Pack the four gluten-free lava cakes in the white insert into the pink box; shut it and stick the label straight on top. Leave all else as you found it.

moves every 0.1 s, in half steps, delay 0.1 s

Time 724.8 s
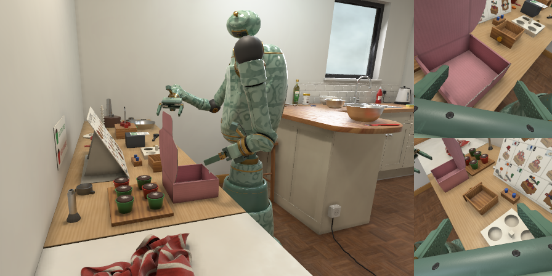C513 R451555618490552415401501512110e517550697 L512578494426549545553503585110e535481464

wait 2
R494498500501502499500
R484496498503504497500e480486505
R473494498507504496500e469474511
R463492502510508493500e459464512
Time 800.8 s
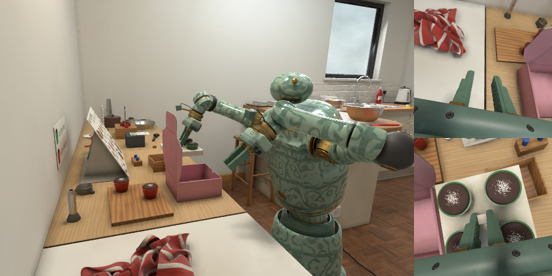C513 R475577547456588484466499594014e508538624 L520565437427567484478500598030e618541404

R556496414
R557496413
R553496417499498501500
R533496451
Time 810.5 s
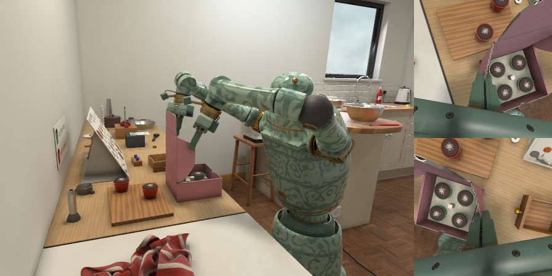C513 R472560519483597481425500567001e507525594 L492561468457590505512500599001e575521427

R513496487500536500500 L501498518501466499500
R511498486500534500500 L501498518501466499500
R509498486499534501500 L498500518500466500500
R509498486499534501500 L498500518500466500500
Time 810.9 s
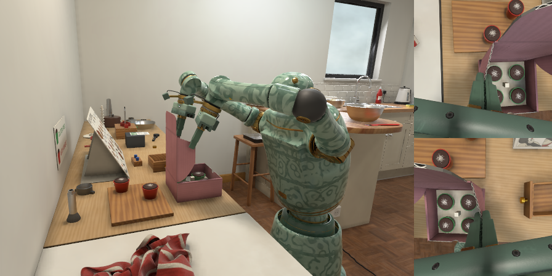C513 R474560516478597486447500585001e507523590 L492561471458590494485500599001e573517432

R509496486500534500500 L497500517501466499500
R510498487500532503500e504498479 L498500518501468501500
R521506499493518515500e496508513 L514508517496480516500e507484510
R534514509487506530500e490512547 L531516517488494528500e527484488
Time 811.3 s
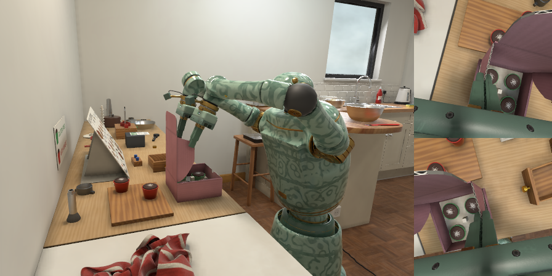C513 R476560513475596493471500596001e508522585 L491561475460590482459500591001e569514439

R541520513484498535500 L538522516486500534500e527494476
R539522512486498534500 L538526513487502535500e517500483
R537526512487498535500 L535528513487502535500e514494492
R535528513487498535500 L532532513486502534500
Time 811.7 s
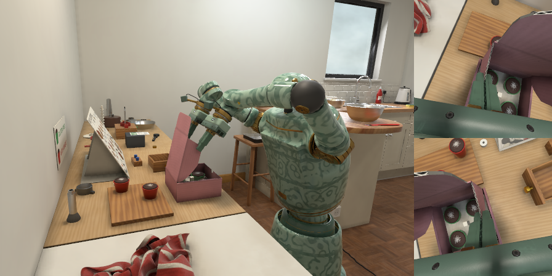C513 R483564516451586485474503596001e507525595 L498566478440575473456498590001e574512436

R532532513487498535500 L531534514486500534500
R530530510487498532500 L527534513487500530500
R520518506493498518500 L517522509493502518500
hold
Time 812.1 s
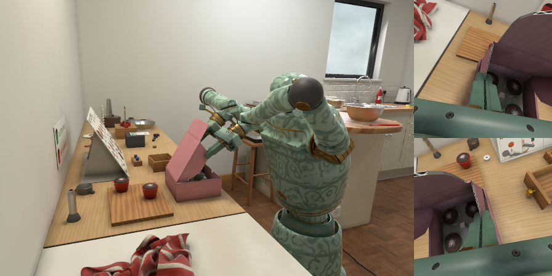C513 R490572518430567477473505596001e506526598 L505573481422553466457495590001e573510440

R501498499500498500500
R501498499
hold
R501498499500498500515
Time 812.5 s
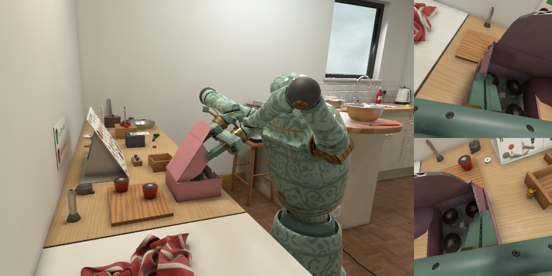C513 R491572519428565476473505596001e506527598 L505573481421551466458494591001e572510441

hold
hold
hold
R504496501
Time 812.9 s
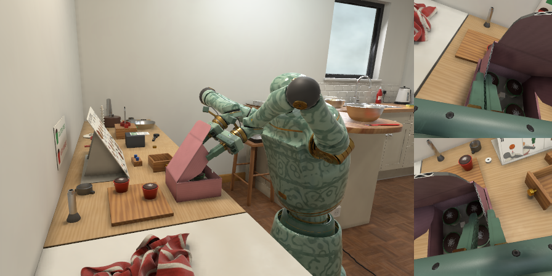C513 R491572519428565475472505596017e506527598 L505573481421551466458495591001e572510441

R523478509
R538462516501498501500
R524468524506486506500
R501482530510474510503
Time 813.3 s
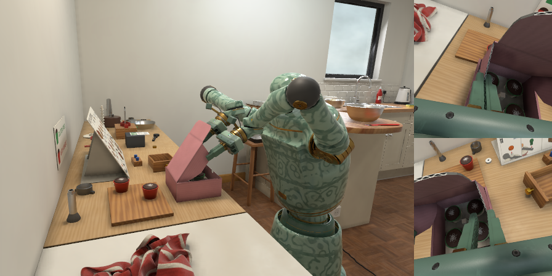C513 R495568520428565475471505596016e508523600 L505573481421551466458495591001e572510441

R488492531510470513500
R484494530511468514500
R483492525511466514500
R484490521511466514503
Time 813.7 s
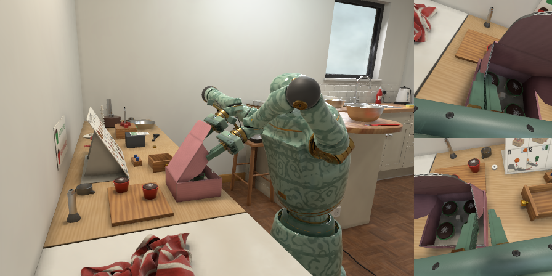C513 R494565527429561464451494587019e509526614 L505573481421551466458495591001e572510441

R484484515511468514500
R483478511511468514500
R483474505510468513500
R483470500510468513503
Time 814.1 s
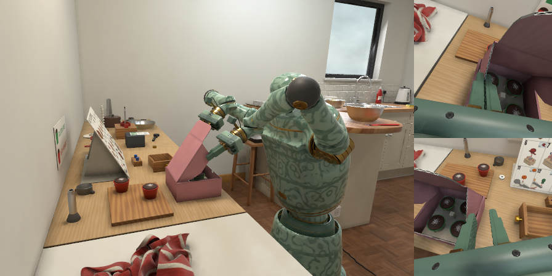C513 R491563530433558453434482573022e512531627 L505573481421551466458495591001e572510441

R482466496511468514500
R482462493511466514500
R483460491511466514500
R485460490511468514503e508492509
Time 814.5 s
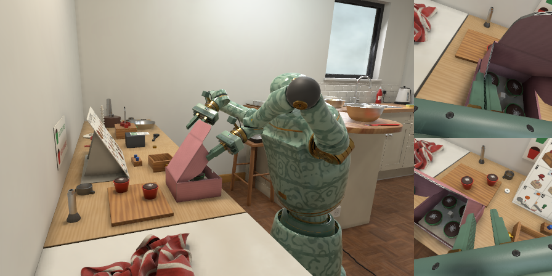C513 R486555530442556441419468549025e515534633 L505573481421551466458495591001e572510441

R483458489510468513500
R483458486510466513500
R487462479510466516500
R493466470510468516503
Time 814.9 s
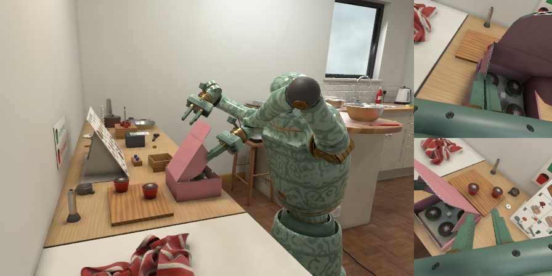C513 R482546527453556432413456524028e516532634 L505573481421551466458495591001e572510441

R502474462511468514500
R510482453510470513503
R522490434508472511500
R532496415508472511500
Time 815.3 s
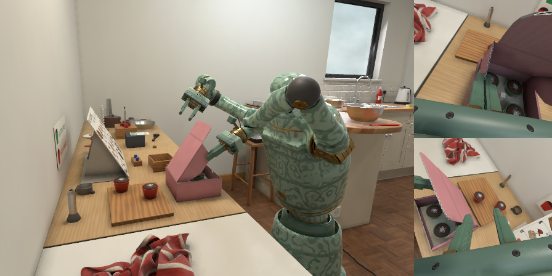C513 R482540519464557426416446499034e513530627 L505573481421551466458495591001e572510441

R539498403510472513500e481476418
R543502404508474511503e487476415
R549518438506482509500
R551532475501488504500
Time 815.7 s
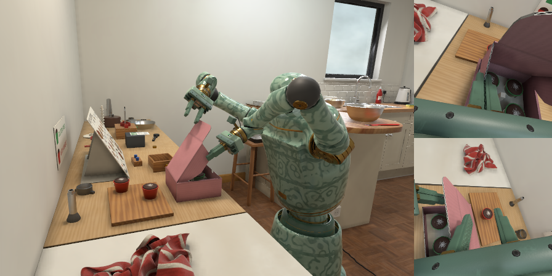C513 R490540499475560424423440477037e508525609 L505573481421551466458495591001e572510441

R545536500
R537536509
R525540509
R518542507
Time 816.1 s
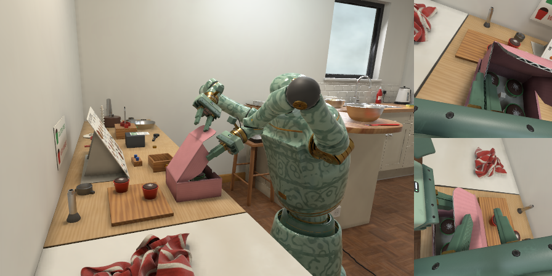C513 R499547496478560423426438473037e508526608 L506574481421551466458495591001e572510441

R511528506
hold
hold
hold
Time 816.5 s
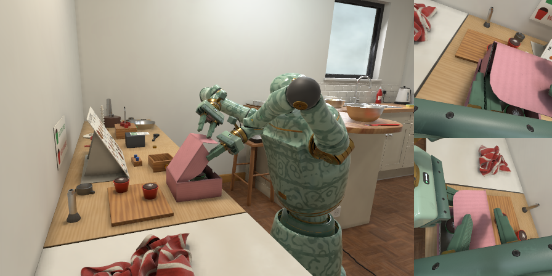C513 R501553497478560423426438473037e507529610 L506574481420551467459495591001e572510441

L501500499500500497515
hold
L500500500
hold
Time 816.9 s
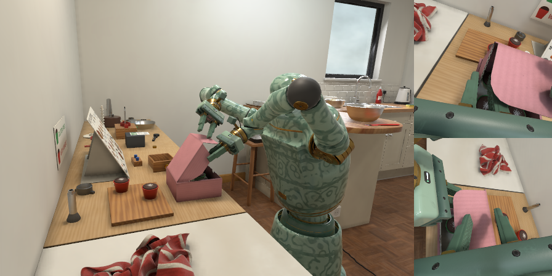C513 R501553497478560423426439473037e507529610 L506574481421551467459495591016e572510441

L515498507501504493500
L542498517506510480500
L561502516509518475500
L562508506509524475500
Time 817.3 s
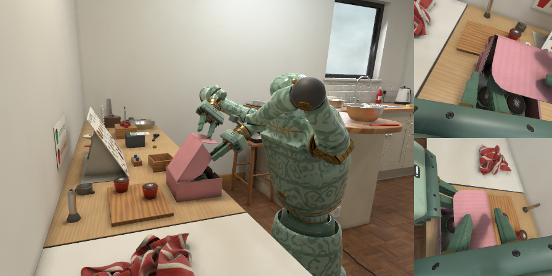C513 R501553497478560423426439473037e507529610 L511574483425560472463496593016e574510438

L548514475506530477500
L527522434503534486500
R499500499501500501500 L496526422504536490497
L457524442510534490500
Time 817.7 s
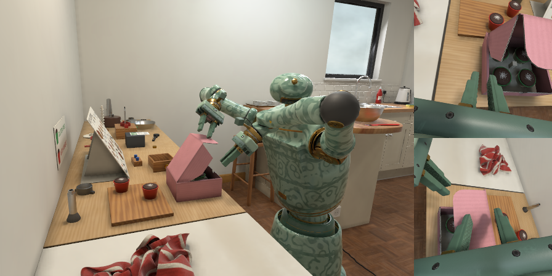C513 R501553497478560423426439473037e507529610 L520578474430571492486497599016e589518420

R500500500 L430522463513532490500
L422522470514534492500
L422520470514534492497
L424518468514534492500
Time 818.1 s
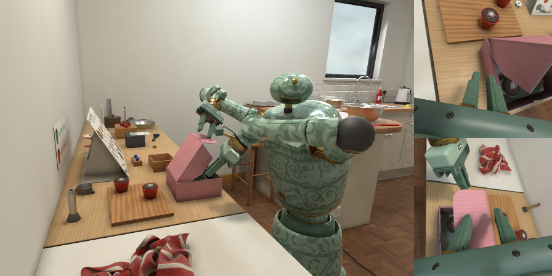C513 R501553497478561424426439473037e507528609 L505583466437576517511487599010e595533410

L424520468514534492500
L422520470514534492500
L424520474516534490497
L427520480516534490500
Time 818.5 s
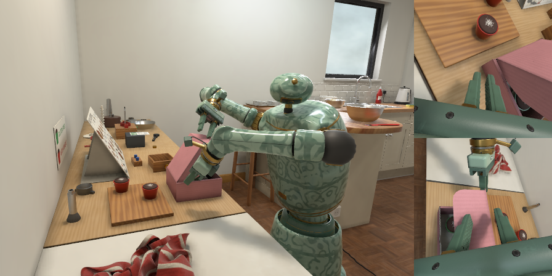C513 R501553497478561424426439473037e507528610 L487587458450577540534475591003e585541411

L434520501514534492500
L445520532514534492500
L458520563514532492497
L465522587514532492500
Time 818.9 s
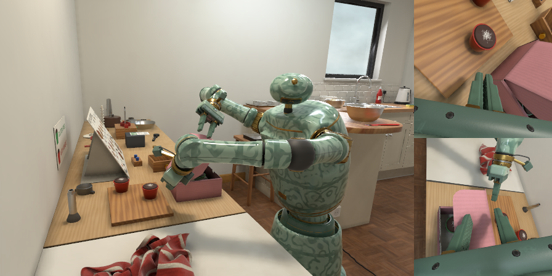C513 R501553497478561424426439473037e507528609 L474592460469574560553461576000e566550423

R504512501500500500503 L484520583511526494500
R510536504 L506514564
R513552504 L517506534500502500500
R513558504e494518503
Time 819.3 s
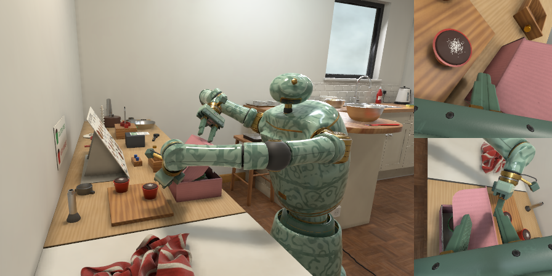C513 R502558497478561424426439473040e506530610 L472596476481571568562455564000e554555436

R506560503 L503500503
R501554501
R501548501500500500500
R501540501
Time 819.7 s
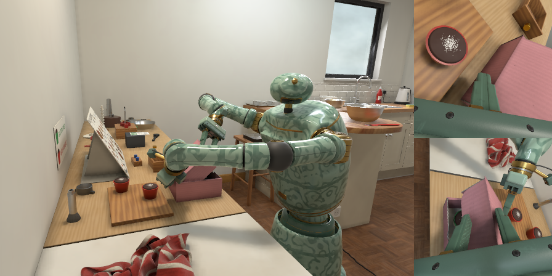C513 R503571498478561424426439473041e505535610 L473596477481571568562455564000e555555434

R500526500
hold
hold
hold
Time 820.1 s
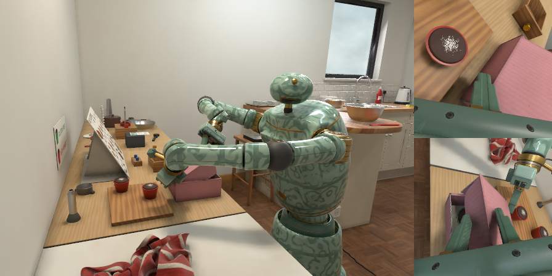C513 R503576498478560423426438473041e503539610 L473596477481571568562455564000e555555434

R503514500500502500500
R504530501
R506534503500502500500
R507528504500502500503
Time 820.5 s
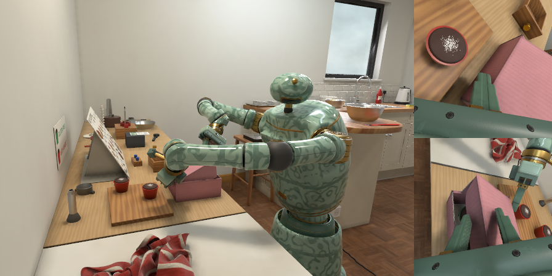C513 R504579498477560424426438474041e503541610 L473596477481571568562455564000e555555434

R514520506
R518512507500500500510
R530512510e500502500
R535520513e499506501 L501494499
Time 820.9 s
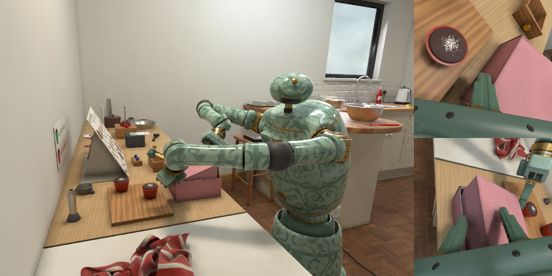C513 R507584499476560424425438474055e502544610 L473596477481571568562455564000e555555434

R530532510e496520499 L500472486
R520544506e494528494 L500446475500500500510
R511544503 L507436468500502500508
R504538501 L516440465
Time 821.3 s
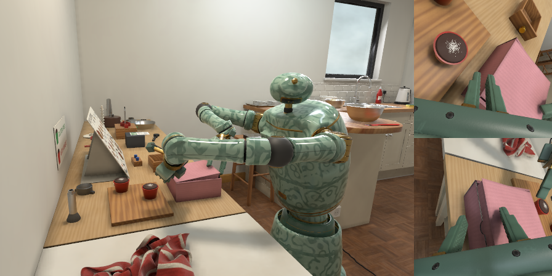C513 R512592501476560424426438474055e501547609 L473589473481571568562455564008e555552435

R500522500 L512464477
R500506500 L504486493
hold
hold
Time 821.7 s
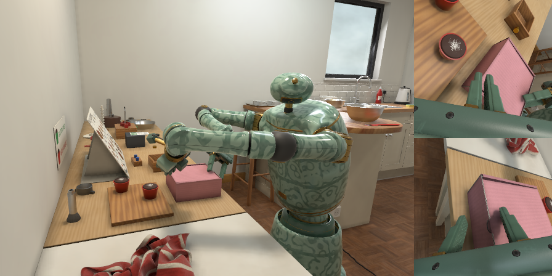C513 R512596501476560424426438474055e501551609 L474582469482571568562455564006e557547434

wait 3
R508478506 L513472482500500500504
R514452511 L527446459500496500500
R505436517 L546446444496486507500
R493434524e518452536 L559462434491474511500e603470410
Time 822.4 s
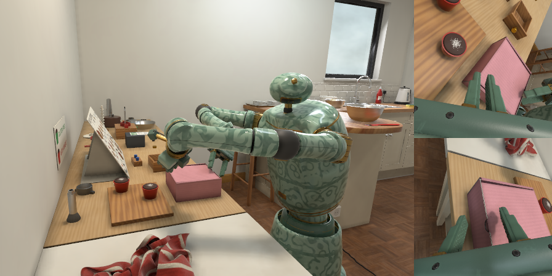C513 R513591502476560424426438474055e501548610 L477577464481571568561455565010e560544431

R486432528 L559472434490468513500
R481434532 L557474441489468511500
R460456551503502497500 L551478452489468511500
R439480569504504496497 L548484458489468511500
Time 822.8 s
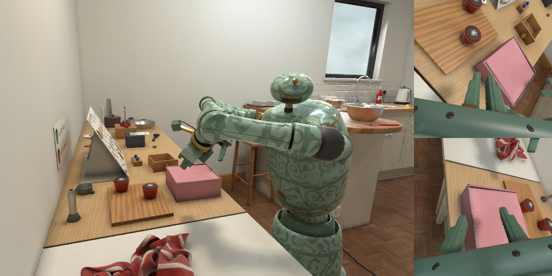C513 R511577508477560424426438474055e506539619 L489570450460573556549465580010e582539413

R431490576506504494500 L548486467487468510500
R433492577506506494500 L548488472486468508500
R433492577506506494500 L550492476487468507500
R434492576506504494497 L550494479487468507500
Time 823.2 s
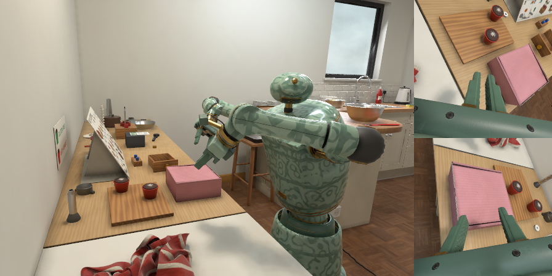C513 R497573525477564426422443475052e514542636 L500567442442573536529478593010e601538406

R439494572506504494500 L547496485486468506500
R440494570506504494497e525506531 L545496489486466506500
R440494570506504494500 L545498492484466507500
R440494570506506494500 L543498492484468507500
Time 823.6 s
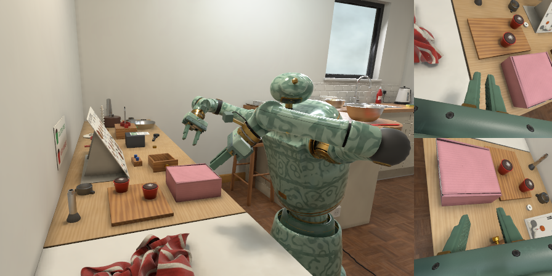C513 R483572541478567429419448475045e521545646 L510566439431572512506489599010e614538404

R440498573507506499500 L541498490487466507500e517510497
R437496576508506506497 L540498492487468507500e510514496
R436494577508506511500 L526498495491480503500e500510497
R434494579508508517500 L507498499497494500500e497500500
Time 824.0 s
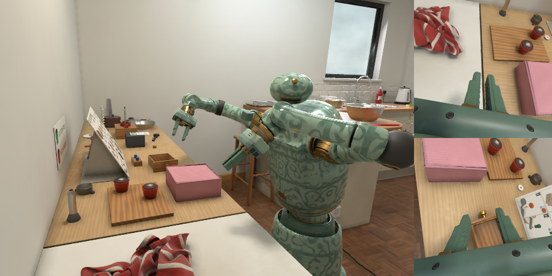C513 R470571557476571433417449476042e525547650 L520566437427567487481499598010e619540404

R433498580510508518500
R433498583510508518497
R434496584510508518500
R433496586510508518500e510500510
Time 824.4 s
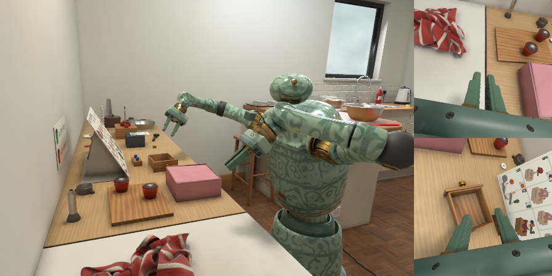C513 R455570576464571439423441477039e528549654 L520566436427567484479500598010e618540404

R434496581510508518500e508498506
R438496580510508518497e504502504
R440500579510508518500e503504503
R438498577508508520497
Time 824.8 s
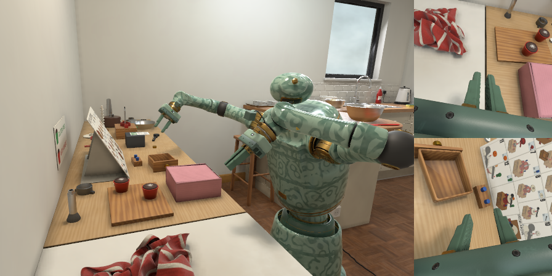C513 R441570594451569447430433476036e530549655 L520566436427567484479500598010e618540404

R441496577508508520500
R443496576510508518500
R440496576510508518500
R443496570508506517500
